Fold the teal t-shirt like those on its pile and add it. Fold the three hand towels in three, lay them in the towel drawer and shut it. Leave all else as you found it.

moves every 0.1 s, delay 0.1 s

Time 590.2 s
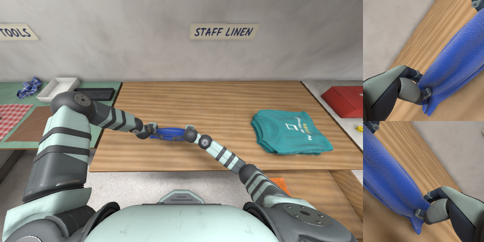C555 R510673344500600501507499600011t514530604i518553605m504554605r489551603e571632275 L459674348500600500493500400011t514469603i518446605m503446605r489448603e425565306 E500555

R501493497 L499494495
R501490497m500491497 L499490495
R501489497i500483493 L499488496
R501489497r500497499 L499487497r500503499
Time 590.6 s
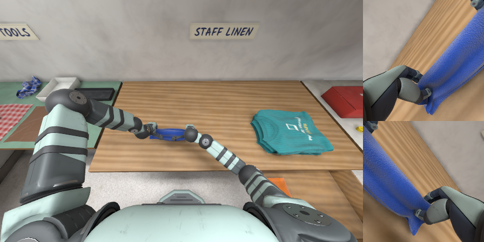C555 R511670343500600500507500600011t514529604i517553605m503553605r489550603e571633274 L459671346500600500493500400010t514469603i518447605m503447605r489449603e425562305 E500555

R502488497 L500487495
R502486495500499500500t502528487 L501485492500499500500m501508497
R502484492500498500500 L502483489500498500500
R502482491500497500500 L502482487500497500500
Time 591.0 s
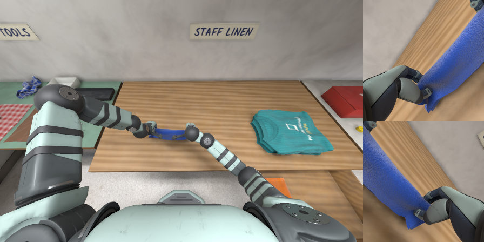C555 R511665342500600500506500600011t515529604i518552605m503553605r489550603e570634272 L459665344500600499494499400010t514469603i518447605m504447605r489449603e424557303 E500555

R502482491500497500500i498483493 L501481486500497500500t503475488m500508497
R502483491500498500500 L501482486500497500500
R502483491500498500500 L501483487500497500500
R502483491500498500500 L501482487500497500500i499517494
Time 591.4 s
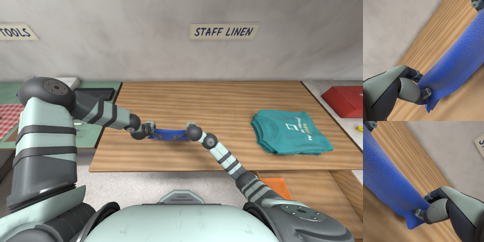C555 R512656338499600500501500600010t514530604i516552605m503552605r489549603e567637267 L460657338501600500499500400010t514469603i518447605m504447605r489449603e423549301 E500555

R502486492500498500500e497503495 L501484489
Re501501499 L501491493500499501500r501503499
R501498498r500497500 L500498497
hold
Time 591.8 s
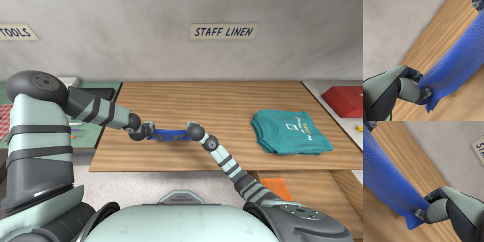C555 R512653336499600500499500600010t514530604i516552605m503552605r489549603e566638266 L460652335500600500501500400010t514469603i519447605m504447605r489449603e424546301 E500555

hold
hold
hold
hold
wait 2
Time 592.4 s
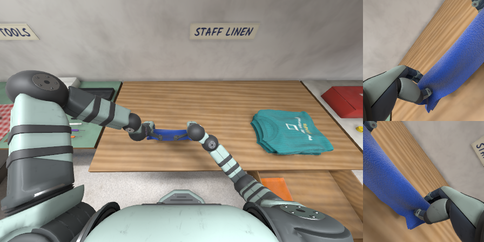C555 R512653336499600500499500600010t514530604i516552605m503552605r489548603e566638266 L460653335500600500501500400010t514469603i519447605m504447605r489449603e424546300 E500555

B498498500
B492494500
B483487500
R503498496501500500500 B474479501
B465472501
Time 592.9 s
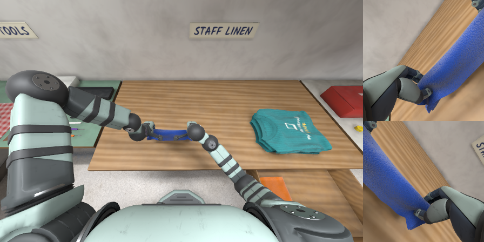C555 R513653335500600500499500600010t514530604i516552605m503552605r489548603e569638262 L461653334500600499501499400010t514469603i519447605m504447605r489449603e426545297 E500555

B459468500
B454464500
B451461501
B448459501
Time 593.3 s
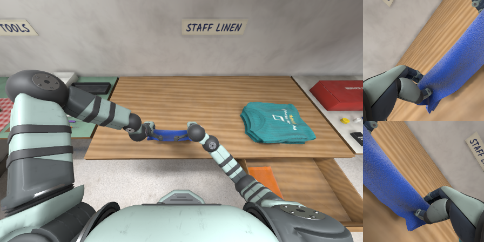C555 R512653336500600500499500600010t514530604i516552605m503552605r489548603e569638263 L460652335500600500501500400010t514469603i519447605m504447605r489449603e426546297 E500555

B448459501
B449460500
B452462500
B456465500
